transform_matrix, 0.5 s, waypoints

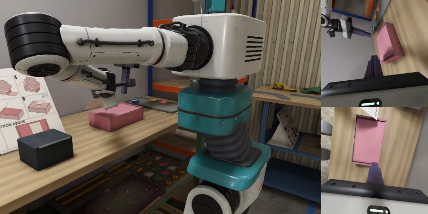R 558 -75 132, -1 17 -99, 100 4 0, 0. L 446 137 160, 71 -61 -35, -44 0 -90, 0. Base. Camera -267 742 361, 57 -78 -26, -80 -59 1
right matrix: -0.040 0.999 -0.006 0.558 0.985 0.040 0.170 -0.075 0.170 0.001 -0.985 0.132; gripper: 0.000
left matrix: -0.551 -0.437 0.711 0.446 -0.791 0.001 -0.612 0.137 0.267 -0.899 -0.346 0.160; gripper: 0.000
base: 0.000 0.000 0.000

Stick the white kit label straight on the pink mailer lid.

right matrix: -0.040 0.999 -0.007 0.558 0.984 0.040 0.171 -0.075 0.172 0.000 -0.985 0.132
left matrix: -0.594 -0.256 0.762 0.469 -0.787 -0.009 -0.617 0.035 0.165 -0.967 -0.196 0.136
